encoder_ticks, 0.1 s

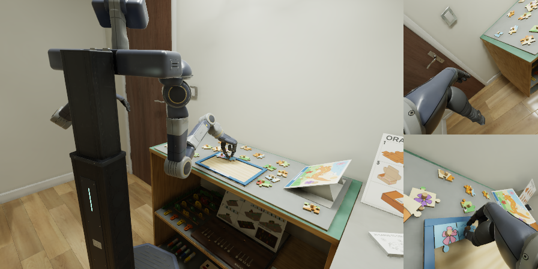R joints 53 4 -51 110 -32 -86 48, 422 -339 42, 2 -11 -99, 56 -82 10, 3, tips 18 34 124, 18 59 126, 6 45 63, -10 43 55, -22 42 50. L joints -88 -54 123 103 77 -91 -29, 401 410 193, 3 -2 -100, -91 42 -4, 96, tips 15 12 123, 21 -106 124, 4 -106 125, -13 -107 122, -28 -104 102. Torso joints 635. Base. Camera -618 -635 518, 86 39 -32, 42 -91 4
2657,2089,1471,3298,1682,1066,2589,3,18,34,124,18,59,126,6,45,63,-10,43,55,-22,42,50,1045,1437,3445,3222,2919,1017,1719,96,15,12,123,21,-106,124,4,-106,125,-13,-107,122,-28,-104,102,635,0,0,2048

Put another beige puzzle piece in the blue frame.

2651,2101,1471,3309,1688,1045,2587,8,17,29,124,17,64,126,6,44,64,-10,42,56,-22,41,51,1045,1437,3445,3223,2919,1017,1719,96,15,12,123,21,-106,124,4,-106,125,-13,-107,122,-28,-104,102,635,0,0,2048
